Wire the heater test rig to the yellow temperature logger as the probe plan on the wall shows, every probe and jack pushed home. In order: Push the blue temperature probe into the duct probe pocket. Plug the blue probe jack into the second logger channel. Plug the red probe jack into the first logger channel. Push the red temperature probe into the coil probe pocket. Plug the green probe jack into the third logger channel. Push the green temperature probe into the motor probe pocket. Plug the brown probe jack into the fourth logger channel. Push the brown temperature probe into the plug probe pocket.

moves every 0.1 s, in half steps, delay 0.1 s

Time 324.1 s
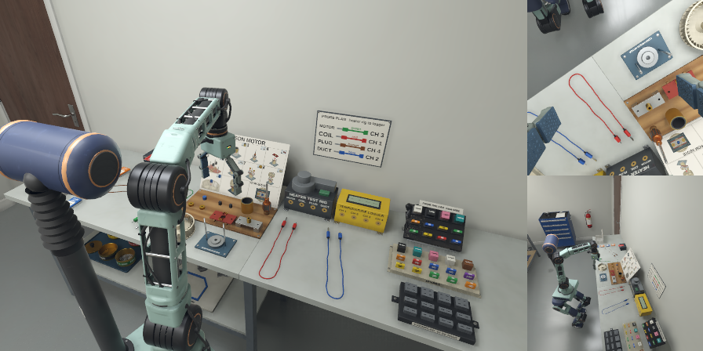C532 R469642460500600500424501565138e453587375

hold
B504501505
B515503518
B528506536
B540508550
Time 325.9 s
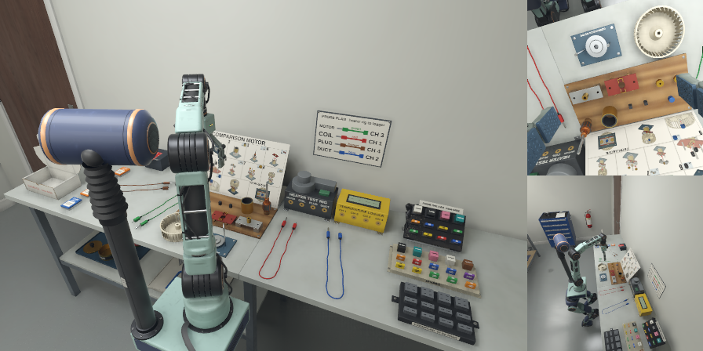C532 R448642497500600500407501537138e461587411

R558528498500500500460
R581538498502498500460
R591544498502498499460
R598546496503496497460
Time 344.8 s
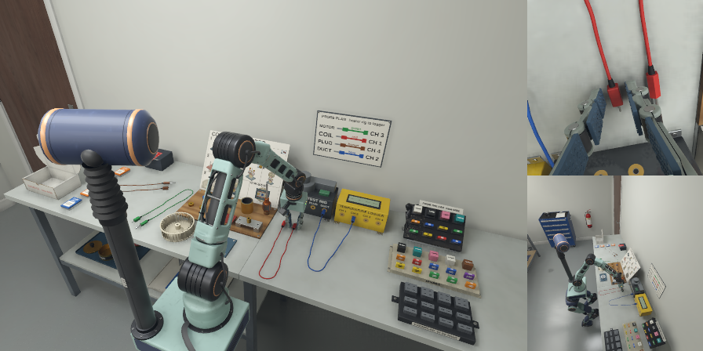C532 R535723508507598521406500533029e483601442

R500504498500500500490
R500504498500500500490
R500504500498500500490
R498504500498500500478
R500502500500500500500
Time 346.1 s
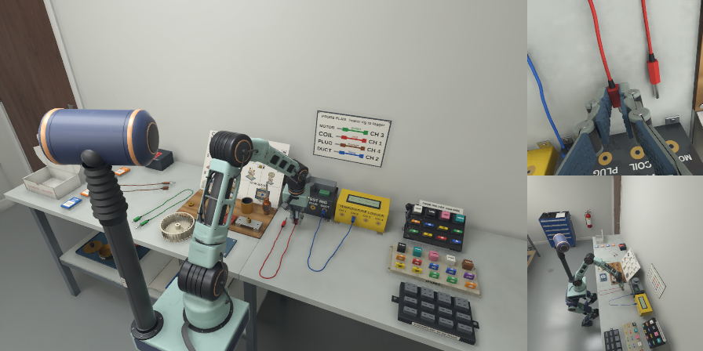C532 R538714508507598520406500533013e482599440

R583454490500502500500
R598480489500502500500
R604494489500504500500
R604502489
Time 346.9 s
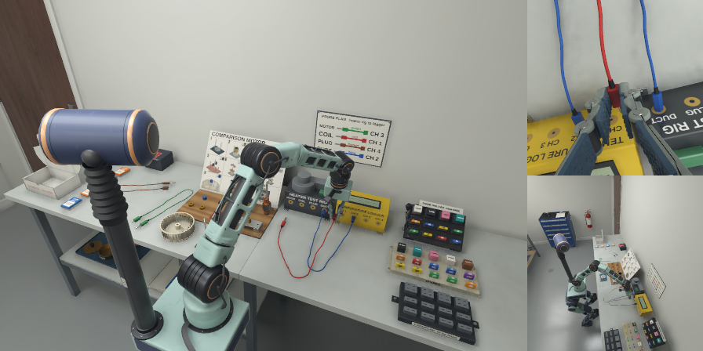C532 R577708505507598519407500537013e501610445

R526530521
R513520516
R504510507
hold
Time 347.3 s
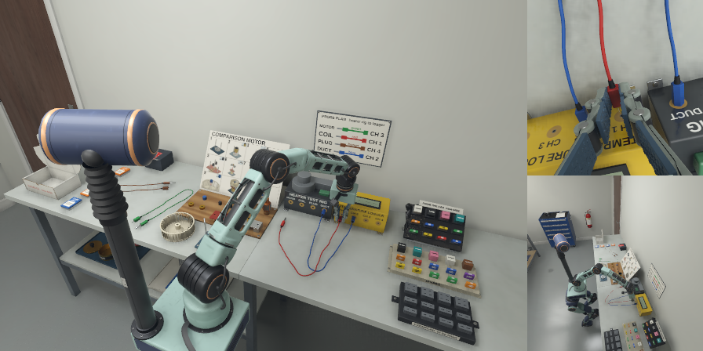C532 R583713509508598519407500537013e508618449

hold
R500500500
R501500502
R502500507500502500500
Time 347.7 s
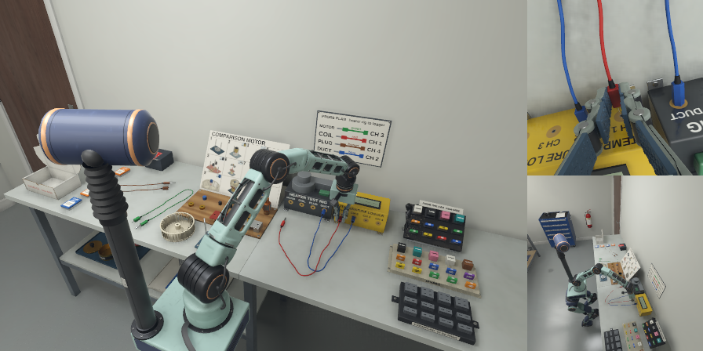C532 R583713509508598520407500537013e508618449

R504500509
R503500511
R504500509
R504500509
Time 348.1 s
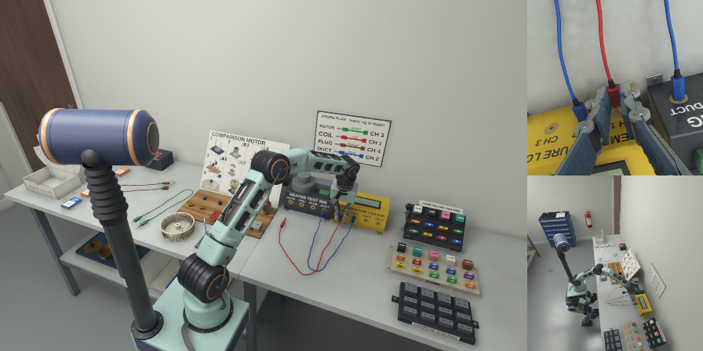C532 R583713511508598519407500538013e508619450

R505500512
R505498514
R504498516
R506498516
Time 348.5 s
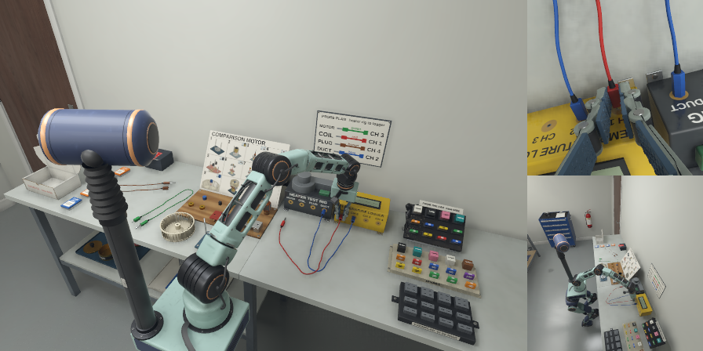C532 R584714512508598519407500538013e509621451

R506498518
R507498520
R509500523
R510500527
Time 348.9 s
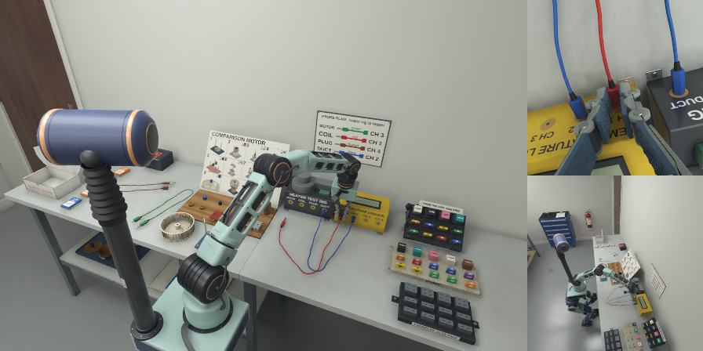C532 R585713513507598518407500538013e510623452

R508498525
R512498528
R501502502500500500500
R501502502503500497500
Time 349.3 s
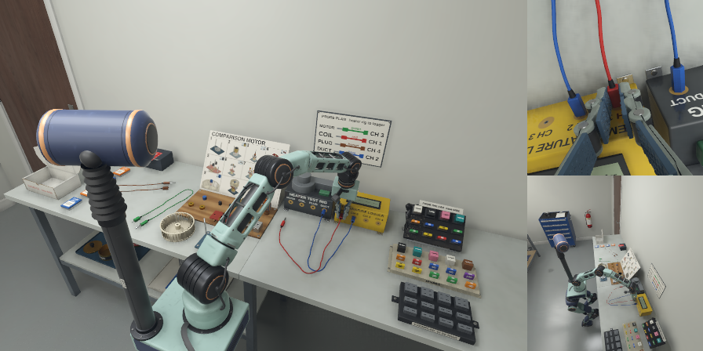C532 R585713514506598517407500538013e511625453

hold
R501500504502500500500
hold
hold
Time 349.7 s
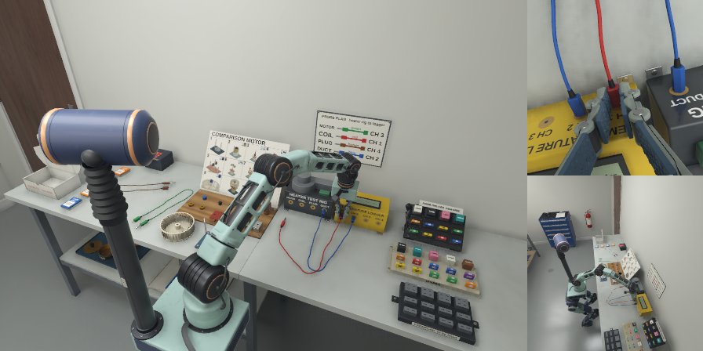C532 R585714514507598518407500538013e510623452

R500498502505500497500
R499498498
hold
hold
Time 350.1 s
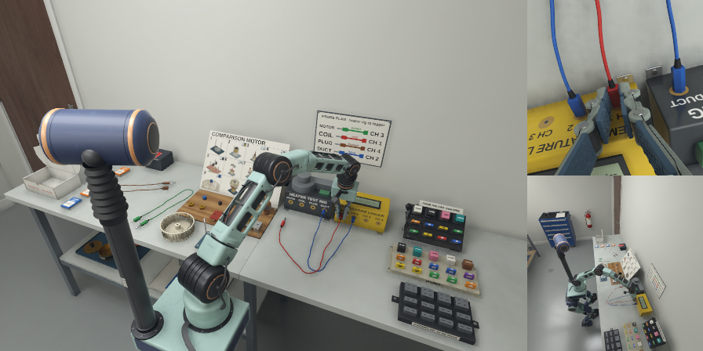C532 R585714514508598520407500538013e510622451

R499498498500500502516
hold
R499498498500500500500
hold
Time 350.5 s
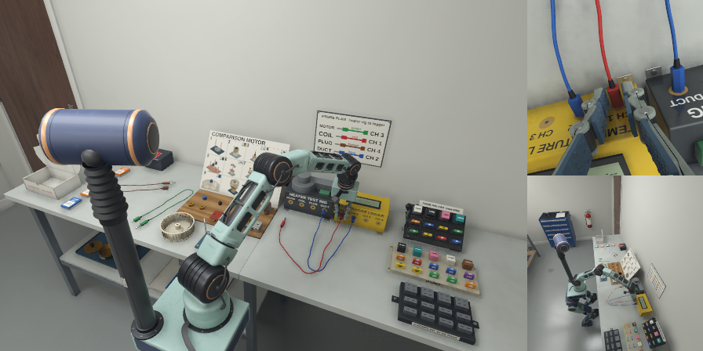C532 R585713513508598520407500538026e510622451

R498496500
R489474495
R472452489
R441454489
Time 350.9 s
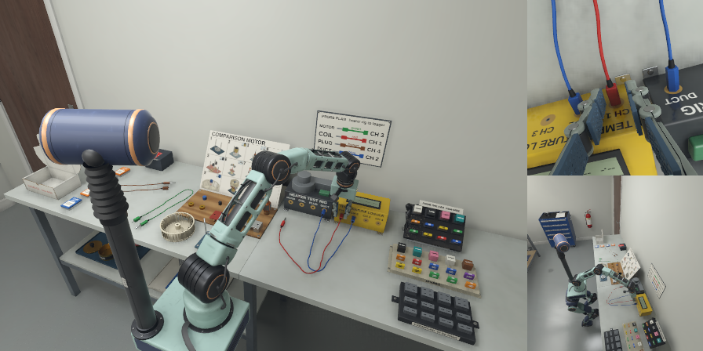C532 R583710513508598520407500538029e509620450

R411470494
R393486498500498500500
R391494497
R391498497498498501500
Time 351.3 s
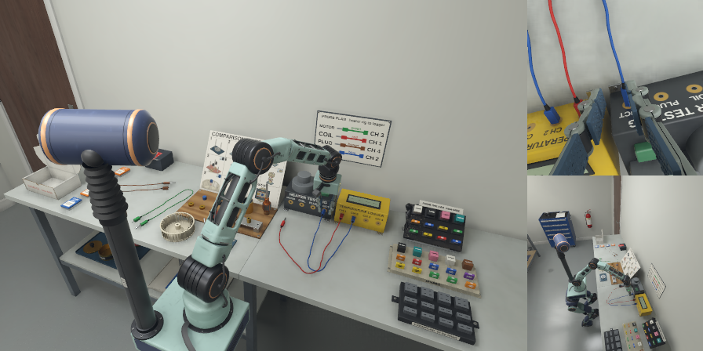C532 R563704511508597521407500537029e496607445

R393500500498498501500
R393504500500498502500
R393508498500498502500
R405520499500498502500
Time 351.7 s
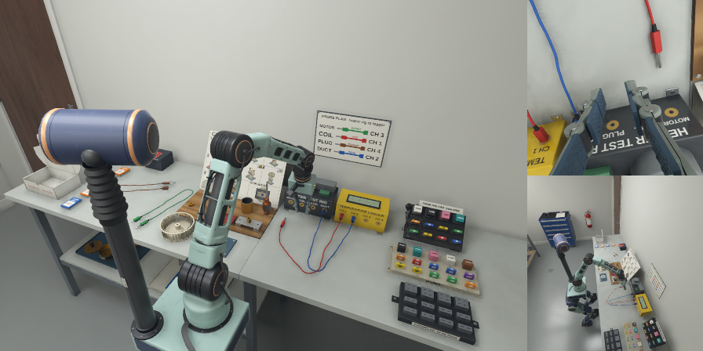C532 R539704511508598520407500536029e482599438

R416532499
R438538499500498500500
R457534498
R480522499
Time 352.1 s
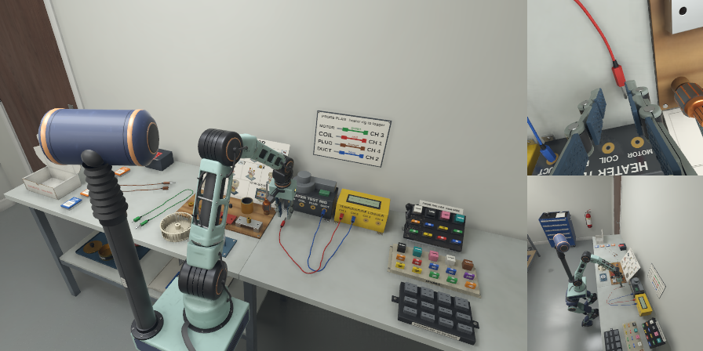C532 R523711510508597521406501535029e475596435

hold
R500500500500500502500
hold
R502502500
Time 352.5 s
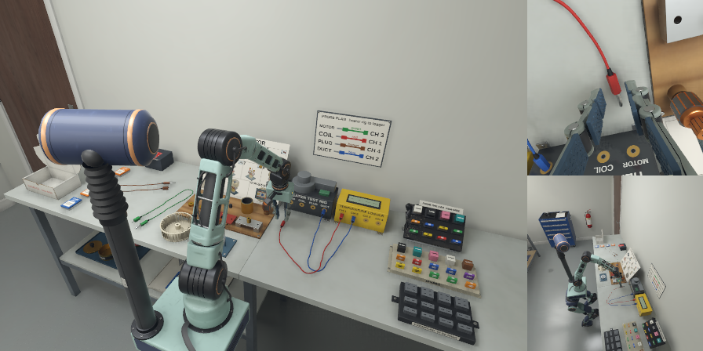C532 R521713510507598521406500534029e475596436

R503518505500498500500
R506534510500496500500
R506538508
R503534503
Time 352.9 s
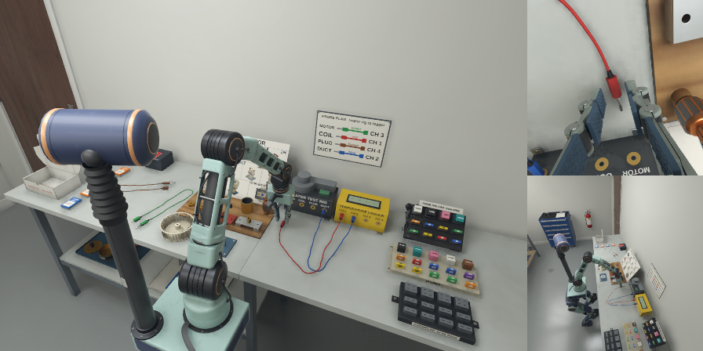C532 R522718511507598520406500533029e476597438

R500528500
R498520500
R500510500
hold
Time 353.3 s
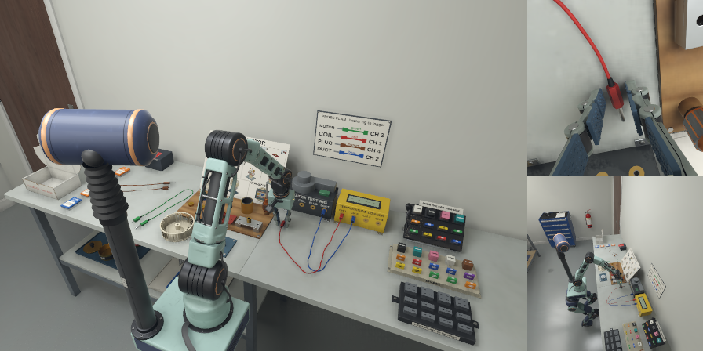C532 R522723512507598521406500533029e478599442

hold
R500502500500498500490
R500502500500498500490
R500502500500500502472
hold
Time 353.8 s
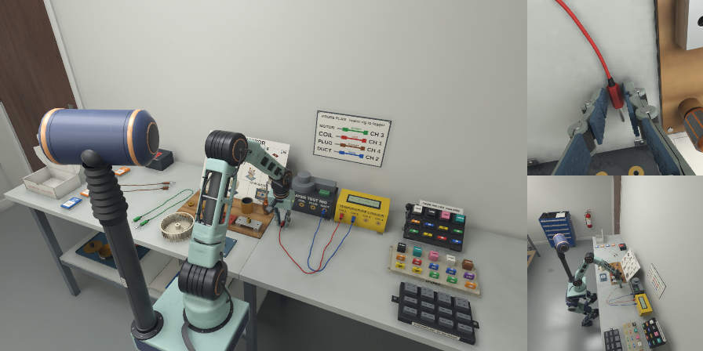C532 R522723512507598521405500532019e478599442

hold
hold
R502490500
R504468501
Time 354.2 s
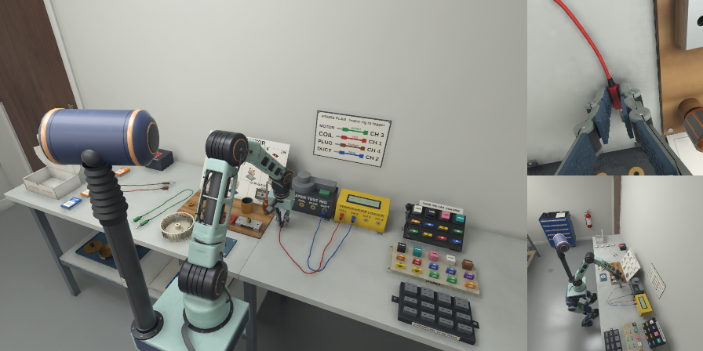C532 R522723512506598521405499532013e479600442

R512444503
R521426505500502500500
R536432511500506500500e494496492
R557456519500506500500
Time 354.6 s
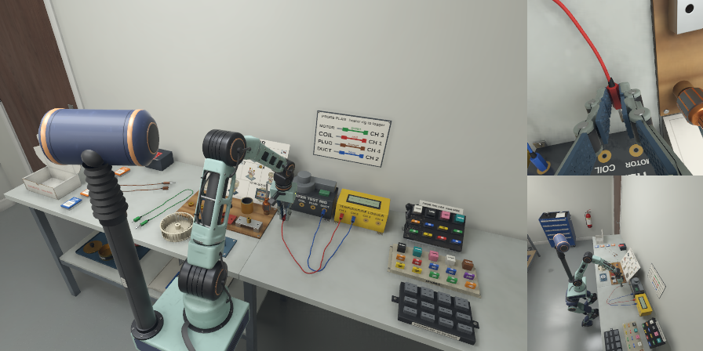C532 R525712512506598521406499533013e477597438

R560494525498504500500
R550522531500504500500
R530534530
R516532525
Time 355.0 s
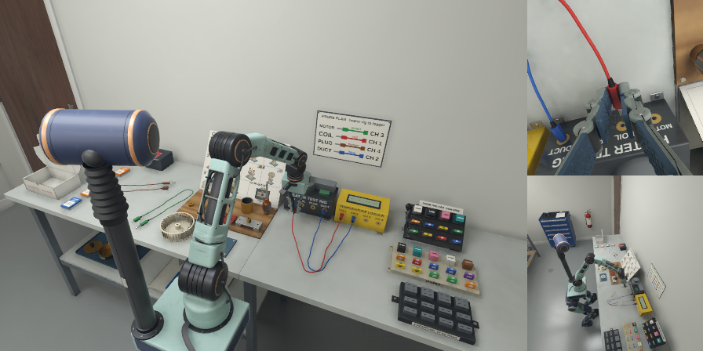C532 R536709517507598519407499537013e481601444

R509520515
R502508507
hold
R500500500
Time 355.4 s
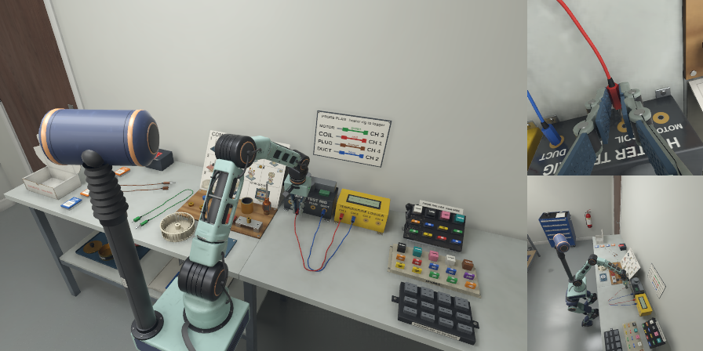C532 R539714521507598520407499537013e484605448

hold
R501500504
R504502509500502498500
R507504514
R506502516500500498500
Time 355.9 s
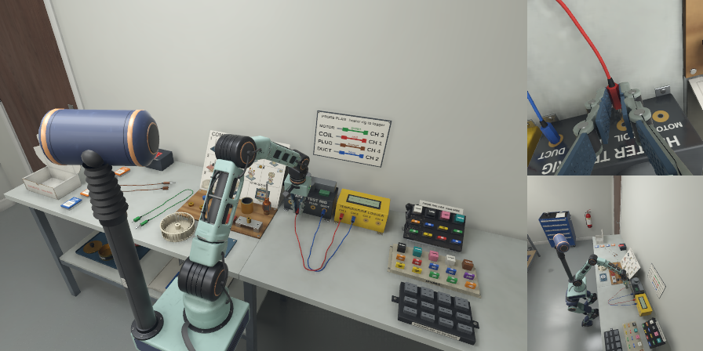C532 R539714522508598520407500537013e484605448

R508500517
R512500526
R513502530
R513500532
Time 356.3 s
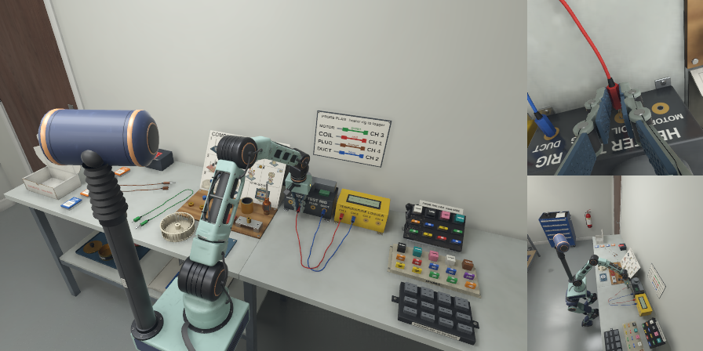C532 R541714526508598520407500537013e485608451

R514500534
R517500539
R515500537
R510500527
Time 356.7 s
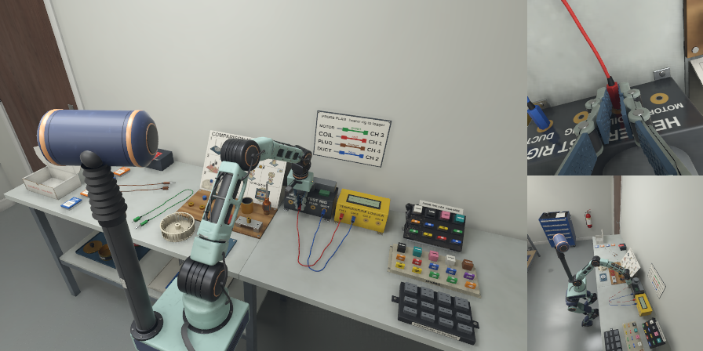C532 R543714530507598518407500537012e487612455

hold
hold
R506500516
R504500507
R501500502
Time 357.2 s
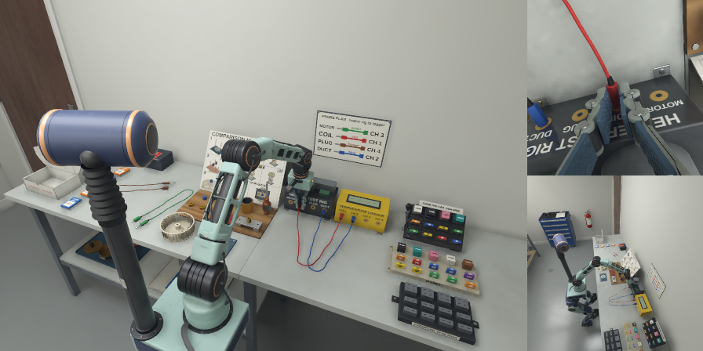C532 R543714530507598518407500537012e487612456

R500500498
hold
hold
R500498498502500499517
